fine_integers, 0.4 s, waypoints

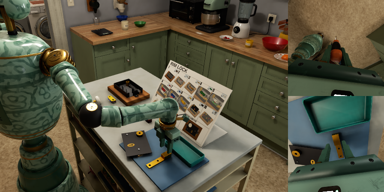R 81 -721 67, 2 1 -100, -50 -86 -1, 37. L 402 514 274, 0 -1 -100, 100 8 0, 28. Base. Camera -669 -955 797, 78 35 -52, 41 -91 0
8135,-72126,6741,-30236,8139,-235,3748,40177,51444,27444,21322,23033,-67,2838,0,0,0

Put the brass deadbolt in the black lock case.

7700,-72085,6386,-30233,8150,-124,3748,40186,51439,27462,21323,23033,-73,0,0,0,-1
